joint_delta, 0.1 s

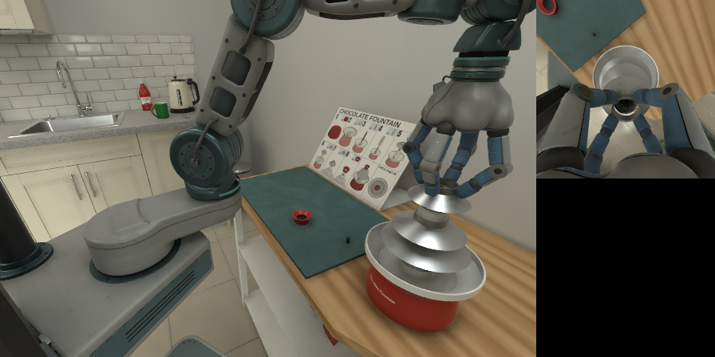R joints 28 44 21 78 0 81 44, 334 -472 274, 0 0 -100, -45 -90 0, 41, tips 0 -29 157, 30 0 157, 0 31 157, -30 0 157. Torso joints 578. Base. Camera -130 -404 468, 78 45 -44, 49 -87 -3

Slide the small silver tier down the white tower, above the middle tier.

R495505501513500487499485t500514494i478501490m500478491r523500490 B500500500
